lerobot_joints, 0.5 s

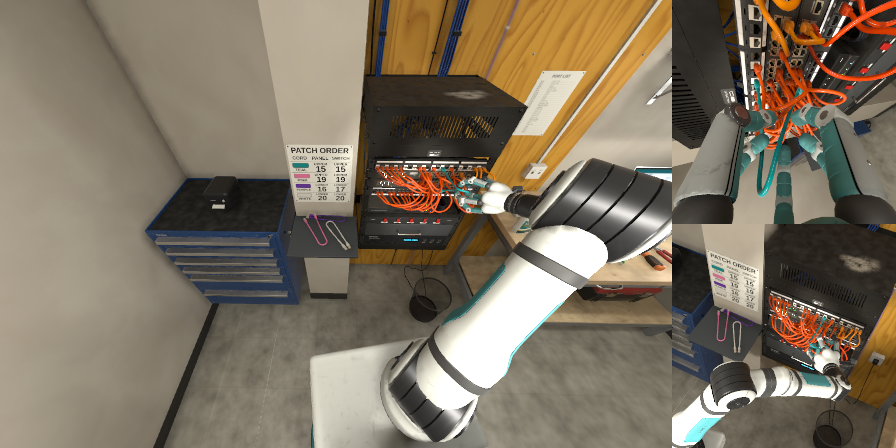R joints 57 27 101 80 67 109, 576 -367 1317, 87 33 -37, -49 67 -56, 39, tips 0 -28 146, 26 -9 147, 16 22 147, -16 22 147, -26 -8 146. Torso joints 866. Base. Camera 21 172 1813, 68 -10 -73, -15 -99 0
{"j1.pos": 56.5, "j2.pos": 27.1, "j3.pos": 101.0, "j4.pos": 79.8, "j5.pos": 67.0, "j6.pos": 109.1, "grip.pos": 25, "thumb_x.pos": 0.0, "thumb_y.pos": -27.8, "thumb_z.pos": 146.4, "index_x.pos": 26.2, "index_y.pos": -8.8, "index_z.pos": 146.7, "middle_x.pos": 16.4, "middle_y.pos": 22.2, "middle_z.pos": 147.1, "ring_x.pos": -15.9, "ring_y.pos": 22.0, "ring_z.pos": 146.9, "little_x.pos": -26.5, "little_y.pos": -8.3, "little_z.pos": 146.4, "t1.pos": 866.4, "forward.pos": 0.0, "left.pos": 0.0, "turn_left.pos": 0.0}

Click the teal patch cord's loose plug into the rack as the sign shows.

{"j1.pos": 55.9, "j2.pos": 27.2, "j3.pos": 101.2, "j4.pos": 80.2, "j5.pos": 66.4, "j6.pos": 108.9, "grip.pos": 23, "thumb_x.pos": 0.0, "thumb_y.pos": -26.8, "thumb_z.pos": 146.4, "index_x.pos": 24.2, "index_y.pos": -7.7, "index_z.pos": 146.7, "middle_x.pos": 14.4, "middle_y.pos": 20.2, "middle_z.pos": 147.1, "ring_x.pos": -14.9, "ring_y.pos": 20.0, "ring_z.pos": 146.9, "little_x.pos": -25.5, "little_y.pos": -8.3, "little_z.pos": 146.4, "t1.pos": 866.4, "forward.pos": 0.1, "left.pos": 0.0, "turn_left.pos": 0.0}
